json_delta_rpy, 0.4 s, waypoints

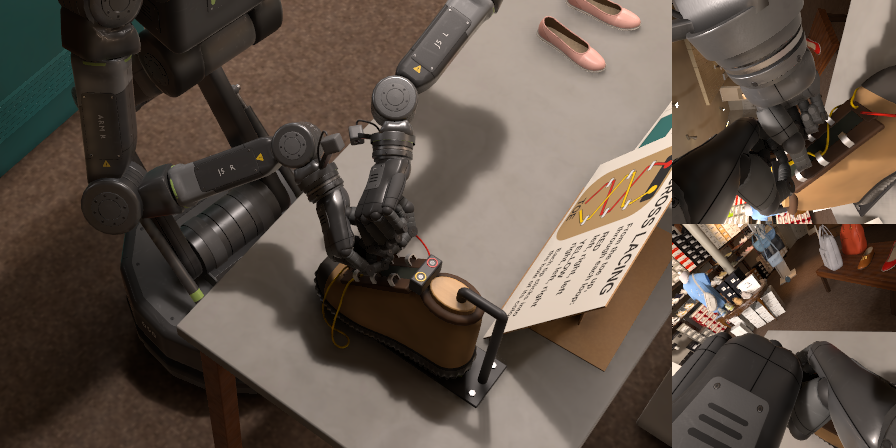R 516 -103 162, 77 50 -39, 45 -87 -22, 0, tips 17 37 106, 19 53 109, 6 44 68, -10 40 61, -21 39 55. L 529 -102 188, 77 -6 -63, -2 99 -11, 0, tips 18 -37 106, 19 -52 108, 7 -45 63, -10 -43 56, -22 -42 51. Base. Camera 1059 -810 1591, -38 40 -84, 69 72 3

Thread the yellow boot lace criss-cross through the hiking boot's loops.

{"right": {"position": {"x": 0.1, "y": 0.1, "z": 0.1}, "thumb": {"thumb_x": 2.0, "thumb_y": 10.9, "thumb_z": -5.9}, "index": {"index_x": 2.0, "index_y": -11.8, "index_z": -7.9}, "middle": {"middle_x": 0.0, "middle_y": 0.0, "middle_z": -4.0}, "ring": {"ring_x": 0.0, "ring_y": 1.0, "ring_z": -3.7}, "little": {"little_x": -0.3, "little_y": 1.0, "little_z": -2.6}}, "left": {"position": {"x": 0.0, "y": 0.1, "z": -0.1}, "grip": 0.07, "thumb": {"thumb_x": 0.0, "thumb_y": 6.5, "thumb_z": 1.0}, "index": {"index_x": -1.4, "index_y": -9.6, "index_z": 0.0}, "middle": {"middle_x": 0.0, "middle_y": 0.0, "middle_z": 2.0}, "ring": {"ring_x": 0.0, "ring_y": 0.0, "ring_z": 3.0}, "little": {"little_x": 0.0, "little_y": 0.0, "little_z": 3.0}}}
